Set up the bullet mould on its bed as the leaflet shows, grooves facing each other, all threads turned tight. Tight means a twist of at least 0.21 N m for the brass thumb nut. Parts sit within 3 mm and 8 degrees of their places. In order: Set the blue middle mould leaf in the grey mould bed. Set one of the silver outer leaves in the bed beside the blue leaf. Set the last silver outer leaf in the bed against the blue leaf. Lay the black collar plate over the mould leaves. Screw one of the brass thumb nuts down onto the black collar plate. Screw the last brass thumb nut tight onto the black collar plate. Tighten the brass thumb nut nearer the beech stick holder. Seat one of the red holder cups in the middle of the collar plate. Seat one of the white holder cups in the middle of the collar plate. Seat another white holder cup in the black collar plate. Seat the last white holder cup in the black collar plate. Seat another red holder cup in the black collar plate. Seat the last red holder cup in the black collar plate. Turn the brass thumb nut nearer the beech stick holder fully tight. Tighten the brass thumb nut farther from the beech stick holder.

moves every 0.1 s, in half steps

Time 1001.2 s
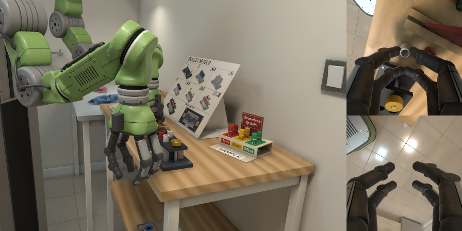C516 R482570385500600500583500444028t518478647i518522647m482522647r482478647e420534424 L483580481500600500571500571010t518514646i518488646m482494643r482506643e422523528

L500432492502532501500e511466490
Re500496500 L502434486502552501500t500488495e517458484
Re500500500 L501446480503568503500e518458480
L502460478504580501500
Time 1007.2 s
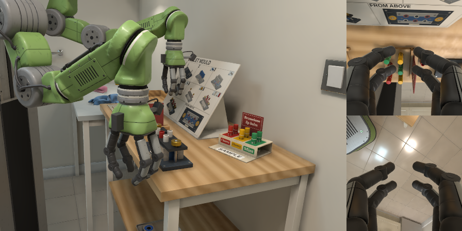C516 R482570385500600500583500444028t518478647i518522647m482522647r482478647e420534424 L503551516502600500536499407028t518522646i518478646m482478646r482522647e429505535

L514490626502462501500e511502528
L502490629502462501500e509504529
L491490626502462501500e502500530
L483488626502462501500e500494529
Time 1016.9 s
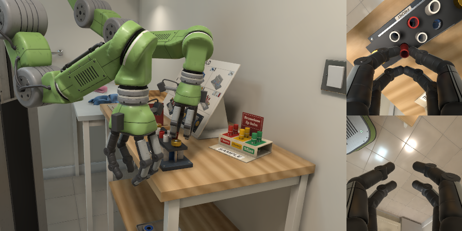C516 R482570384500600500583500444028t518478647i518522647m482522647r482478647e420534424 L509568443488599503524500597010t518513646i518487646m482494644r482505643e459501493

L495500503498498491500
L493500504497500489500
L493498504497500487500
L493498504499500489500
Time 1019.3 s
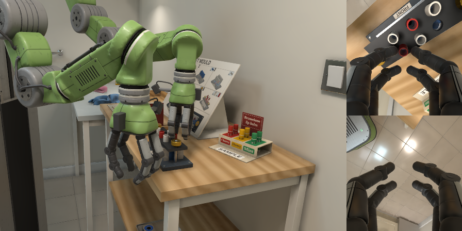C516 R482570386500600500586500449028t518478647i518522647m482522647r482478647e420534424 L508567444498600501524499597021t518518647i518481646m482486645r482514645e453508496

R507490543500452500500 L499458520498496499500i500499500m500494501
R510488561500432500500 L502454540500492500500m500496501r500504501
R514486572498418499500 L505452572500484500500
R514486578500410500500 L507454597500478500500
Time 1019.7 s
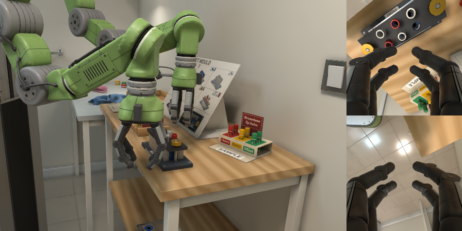C516 R485568399500600500600500500028t518478647i518522647m482522647r482478647e420534429 L509558455498600500515500599023t518519647i518480646m482482647r482518646e452509501

R515486581500408500500 L509458614500476500500m500499500
R516486579500408500500 L510462617500474500500r500501500
R517486577500408500500e503494511 L512466617502472501500e489488557
R514486578502408501500 L511466619502472501500
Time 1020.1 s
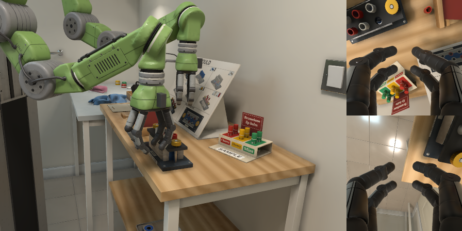C516 R489565416500600499577500564028t518478647i518522647m482522647r482478647e419532434 L512550480499600499496501600023t518519647i518480646m482481646r482519646e449511515

R512486578502408501500 L511466619502474501500
R510490579502408501500 L509466620502474501500
R510488579501408498500 L509464620502472501500
R506490578501408498500 L509464619502472501500
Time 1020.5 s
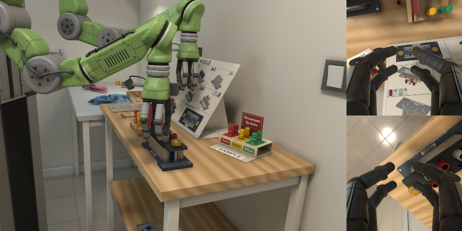C516 R492563433500600500518500598028t518478647i518522647m482522647r482478647e420529439 L515542505500600499476501597023t518519647i518480646m482481646r482519646e446507526

R501494579500408500500 L511464619502472501500
R499496579500408500500 L511466619502474501500
R499496579502410501500 L510466615502474501500
R497498580502408501500 L508468608502476501500
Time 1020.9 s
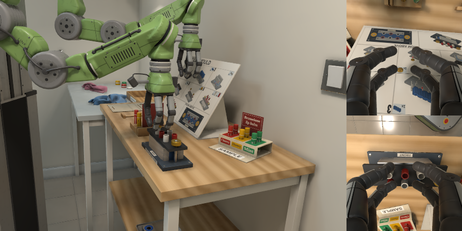C516 R492563448500600499458500591028t518478647i518522647m482522647r482478647e420526444 L517536527500600499459501591023t518519647i518480646m482481646r482519646e446501535

R496500578500408500500 L507472591502480499500
R496500578501408498500 L505476574502482499500
R496500578502410499500 L503482551502488501500
R496500576502410501500 L502488532502492501500
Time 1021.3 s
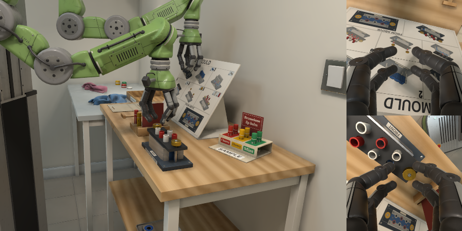C516 R492563466500600499410500543028t518478647i518522647m482522647r482478647e420524448 L519531544500600499448501585023t518519647i518480646m482481646r482519646e447496541

R498500570502416501500
R495502563500426500500 L498496501
R496508553501438498500
R496516545502446499500
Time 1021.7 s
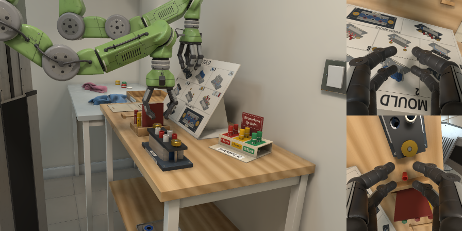C516 R492565481500600499401500483028t518478647i518522647m482522647r482478647e422522453 L519530546500600500446500584023t518519647i518480646m482481646r482519646e447495542

R496534538502452501500
R496550536500458500500
R498546522501472498500 L498500499
R498534508502488499500
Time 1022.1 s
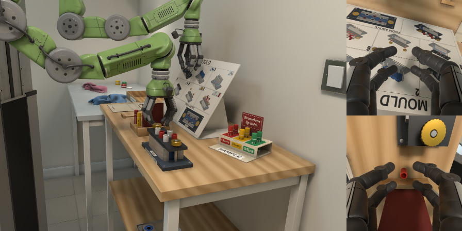C516 R492574488500600499410500457028t518478647i518522647m482522647r482478647e423524456 L519531546500600500446500584023t518519647i518480646m482481646r482519646e447496542

R498516499
hold
hold
hold
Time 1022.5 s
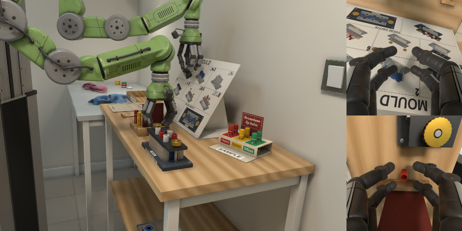C516 R492576488500600500410500457028t518478647i518522647m482522647r482478647e422525455 L519531546500600500446500584023t518519647i518480646m482481646r482519646e447496542

hold
R499500498 L497498495
R499500496
L497498495
hold
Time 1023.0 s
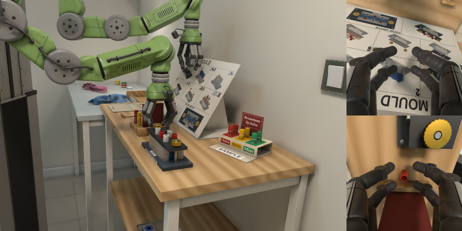C516 R492576487500600500410500457028t518478647i518522647m482522647r482478647e422525455 L519531545500600500446500584023t518519647i518480646m482481646r482519646e447496542

hold
hold
R498508499e504516501
R498520499e504518501
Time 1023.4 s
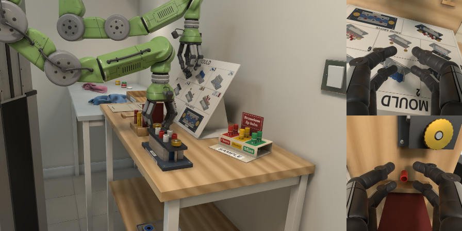C516 R492577487500600500410500457028t518478647i518522647m482522647r482478647e422526455 L519531545500600500446500584023t518519647i518480646m482481646r482519646e447496542

R498524499
R500518500500500500500t500503500i500497500m500497500r500503500
R498518499t500508500i500492500m500491500r500508500
R498516499t500502499i500498499m500498499r500502499
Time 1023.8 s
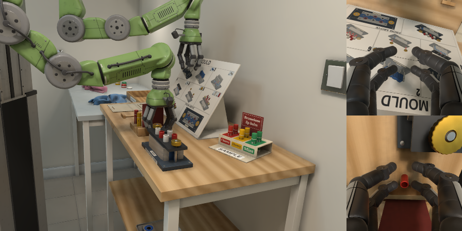C516 R492582487500600500410500457019t518482647i518518647m482517647r482482647e422528455 L519530545500600500446500584023t518519647i518480646m482481646r482519646e447496542

Rt500506498i500491497m500491497r500509497
Rt500504500i500497500m500496500r500504500
R497500497t500503501m500497501r500503501
Rt500502501i500499502m500503501r500497501
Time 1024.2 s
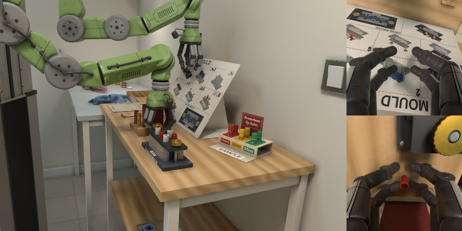C516 R492582487500600500410500457012t518486646i518514646m482515647r482485646e422528455 L519530545500600500446500584023t518519647i518480646m482481646r482519646e447496542

Rt500499500i500500501m500499500r500501500
Rt500505498i500493497m500491497r500509497
Rt500511495i500485493m500482493r500518493
R498498499t500513494i500482491m500479491r500521491
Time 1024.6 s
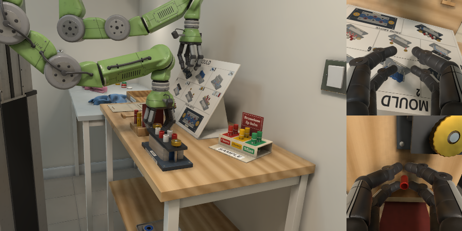C516 R492583487500600500410500457000t518493644i518506643m482513646r482487646e422528455 L519531545500600500446500584023t518519647i518480646m482481646r482519646e447496542

Rt500509496i500487494
Rt500504498i500493497m500484493r500516493
R499488498t500497502i500503502m500494498r500506498
R499472498500498500500t500495502i500506503m500496499r500504499
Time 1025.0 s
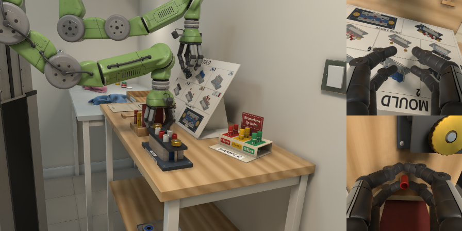C516 R492582487500600500410500457000t518492644i518505643m482513646r482487646e422528455 L519530545500600500446500584023t518519647i518480646m482481646r482519646e447496542

R501448490498490499500i500505502
R503426480499480498500t500502499i500498499m500490496r500510496
R509422467497468497500t500508496i500489494m500483492r500517492
R512432456494456498500t500511496i500486493m500480491r500520491
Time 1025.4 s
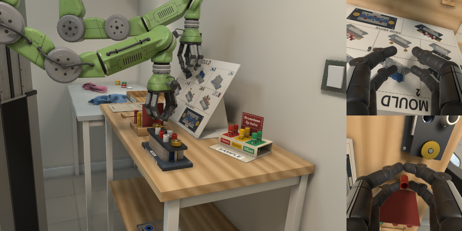C516 R493568483502600499417501445000t518492644i518506643m482513646r482487646e423524454 L519531545500600500446500584023t518519647i518480646m482481646r482519646e447496542

R517448445495444497500t500508497
R520464435493434494500t500502499i500497499m500488495r500512495
R521484431494430492500t500495502i500506503m500496499r500503499
R518500432494430492500i500506502
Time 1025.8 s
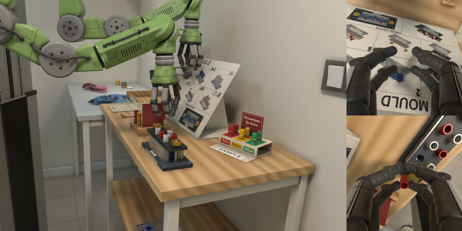C516 R498560468508600497456501410000t518491645i518507644m482513646r482486646e422520451 L519531545500600500446500584023t518519647i518480646m482481646r482519646e447496542

R516512442496440493500r500504499
R513518454497454495500t500502498i500497498m500490496r500510496
R508522469499470498500t500508496i500488495m500483493r500517493
R502522484499484498500t500511495i500485493m500481491r500520491
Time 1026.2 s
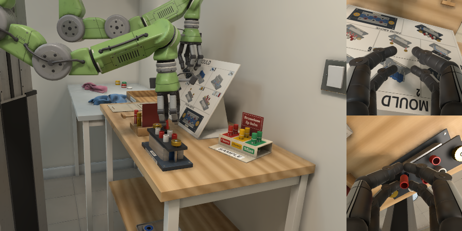C516 R501565460511599498485500401000t518493643i518505643m482512646r482487646e420521447 L519530545500600500446500584023t518519647i518480646m482481646r482519646e447496542

R499514496t500508497i500489495m500481491
R498506499t500502500i500497499m500488495r500512495
Rt500495502i500506503m500497499r500503499
hold
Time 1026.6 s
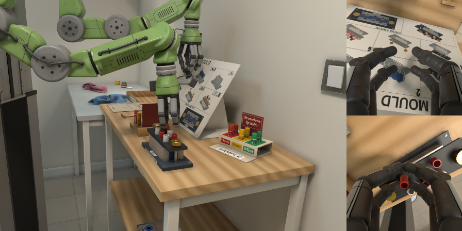C516 R501566459512599498486500401000t518491645i518507644m482513646r482486646e420522447 L519530545500600500446500584023t518519647i518480646m482481646r482519646e447496542

Ri500505502r500504499
R494500498t500502499i500497499m500490497r500510497
R492504498t500508496i500488494m500483492r500517493
R494504498t500511495i500485493m500480491r500519491
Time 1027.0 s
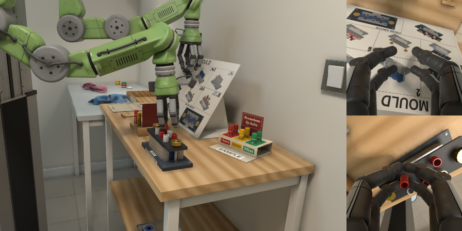C516 R501567459512599498486500401000t518492644i518505643m482512646r482487646e419522447 L519530545500600500446500584023t518519647i518480646m482481646r482519646e447496542

R496502499t500508497m500481491
R496502499t500502500i500497499m500488495r500512495
R496502499t500495502i500506502m500497499r500503499
R496502499i500506502
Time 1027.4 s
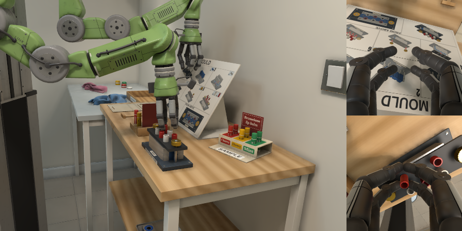C516 R500567459512599498486500401000t518491645i518507644m482513646r482487646e419523447 L519530545500600500446500584023t518519647i518480646m482481646r482519646e447496542

hold
R498502499501500504500t500503499i500497499m500490497r500509497
R501502498502500509500t500509496i500489495m500483493r500517493
R504504499503500511500t500511495i500485493m500481491r500519491
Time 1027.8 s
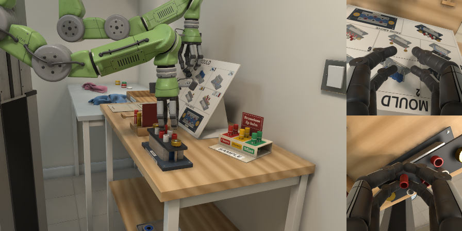C516 R500568459508600499486500401000t518493644i518505643m482512646r482487646e420522447 L519530545500600500446500584023t518519647i518480646m482481646r482519646e447496542

R504504499503500513500i500489495
Rt500502499i500497499m500489495r500512495
Rt500495502i500506502m500498499r500504499
R496502499500500500500i500506502
